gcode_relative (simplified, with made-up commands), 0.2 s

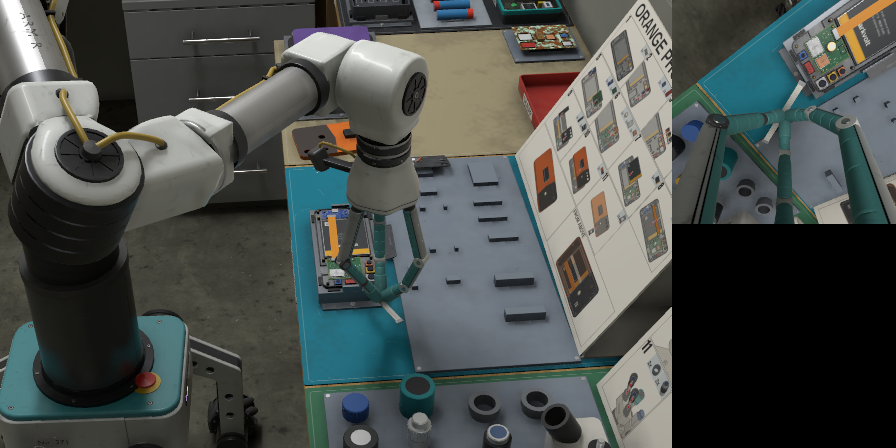R 440 -320 54, 0 0 -100, 88 48 0, 0, tips 0 -5 200, 5 4 200, -4 4 200. Base. Camera 343 -1325 958, 3 78 -62, 100 -5 0

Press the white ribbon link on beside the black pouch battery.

G91 G1 X-10.3 Y51.8 Z1.0 A-0.3 B0.3 C-10.0 S0.0
